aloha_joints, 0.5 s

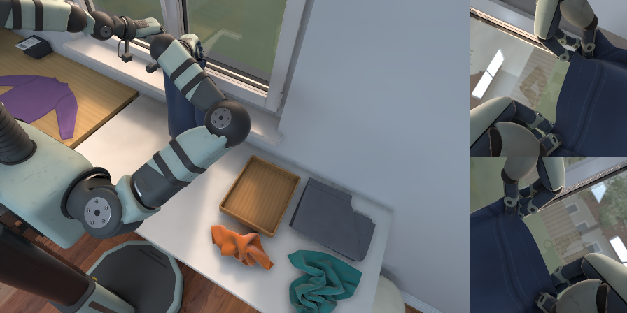R joints 125 33 88 107 63 25 -47, 576 -66 530, 53 -1 -85, 77 43 47, 0, tips 15 42 100, 19 49 106, 7 47 105, -11 42 102. L joints 169 -8 10 111 -8 10 -14, 575 58 532, 53 0 -85, -75 47 -47, 0, tips 16 -45 100, 19 -50 107, 3 -39 102, -11 -39 102. Torso joints 843. Base. Camera -33 -523 1028, 55 25 -80, 49 -87 7
[2.952, -0.142, 0.182, 1.932, -0.142, 0.180, -0.251, 0.00, 0.016, -0.045, 0.100, 0.019, -0.050, 0.107, 0.003, -0.039, 0.102, -0.011, -0.039, 0.102, 2.182, 0.578, 1.527, 1.868, 1.101, 0.435, -0.821, 0.00, 0.015, 0.042, 0.100, 0.019, 0.049, 0.106, 0.007, 0.047, 0.105, -0.011, 0.042, 0.102, 0.843, 0.000, 0.000, 0.000]

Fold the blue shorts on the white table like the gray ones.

[2.954, -0.142, 0.182, 1.933, -0.142, 0.180, -0.251, 0.00, 0.020, -0.074, 0.078, 0.015, -0.019, 0.091, 0.004, -0.033, 0.099, -0.011, -0.039, 0.102, 2.184, 0.578, 1.528, 1.869, 1.102, 0.435, -0.820, 0.00, 0.019, 0.070, 0.079, 0.016, 0.023, 0.091, 0.004, 0.034, 0.098, -0.011, 0.042, 0.102, 0.843, 0.000, 0.000, 0.000]
